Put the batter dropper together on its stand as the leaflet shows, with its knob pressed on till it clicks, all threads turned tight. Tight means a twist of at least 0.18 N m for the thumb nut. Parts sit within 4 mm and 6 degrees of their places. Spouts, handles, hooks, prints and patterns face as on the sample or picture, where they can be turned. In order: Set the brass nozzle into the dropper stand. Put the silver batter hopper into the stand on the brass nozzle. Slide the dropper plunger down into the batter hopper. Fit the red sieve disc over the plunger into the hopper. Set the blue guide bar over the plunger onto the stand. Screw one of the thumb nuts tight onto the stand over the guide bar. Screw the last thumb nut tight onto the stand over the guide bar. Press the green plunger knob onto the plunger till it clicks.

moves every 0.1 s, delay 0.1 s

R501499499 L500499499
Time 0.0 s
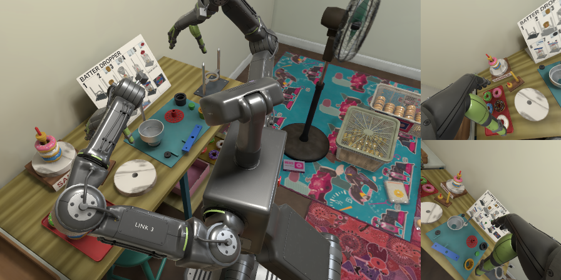C547 R481642488501600500405501530096t515488623i521606624m504606625r487607622l472604602e548649506 L426667410500600500596500471096t515512623i521394624m504394625r487393622l472396602e436635328

B497496500
B490487500
B480475500
R506499502 B471465500
B465458499
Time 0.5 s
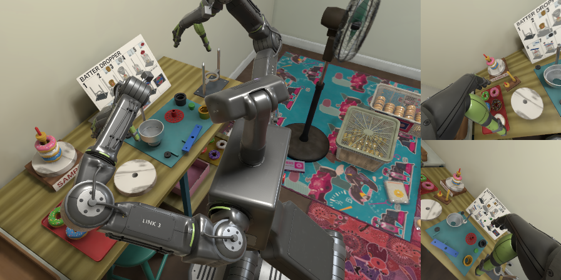C547 R487642492501600500405501530096t515488623i521606624m504606625r487607622l472604602e554650510 L432668414500600501596500471096t515512623i521394624m504394625r487393622l472396602e441635332

L505498502 B463456499
B465458500
B470464500
B478475499
B488488499
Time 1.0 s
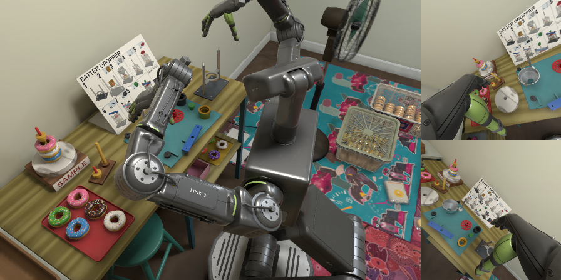C547 R511642509501600500405501530096t515488623i521606624m504606625r487607622l472604602e578649525 L456667431500600500596500471096t515512623i521394624m504394625r487393622l472396602e465634347

hold
hold
hold
hold
hold
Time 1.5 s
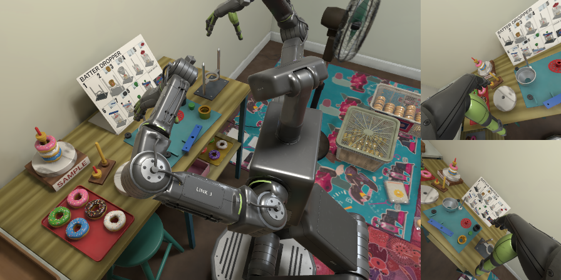C547 R513642509501600500405501530096t515488623i521606624m504606625r487607622l472604602e582650527 L458668431500600500596500471096t515512623i521394624m504394625r487393622l472396602e469634349

hold
hold
hold
hold
R501502499t500501500i500499500m500499500r500499500l500499500 L501500497
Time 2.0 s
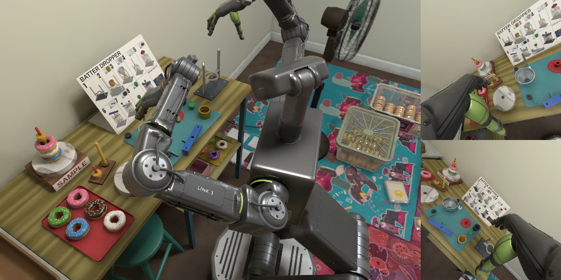C547 R514642510501600500405501530096t515488623i521606624m504606625r487607622l472604602e582650527 L459667432500600500596500470096t515512623i521394624m504394625r487393622l472396602e469634349

R498509499t500511501i500489501m500488500r500488500l500492504 L501500487
R494519499500501500500t500513503i500492502m500494500r500492500l500495503e494512505 L500500475
R491531499500504500500t500506501i500496501r500498500l500500501e493519507 L498500462
R489540499500506500500t500506501i500497500m500499500r500497500l501497502 L496500453
R488545499500508500500t501521500i500488501m500493500 L496500448
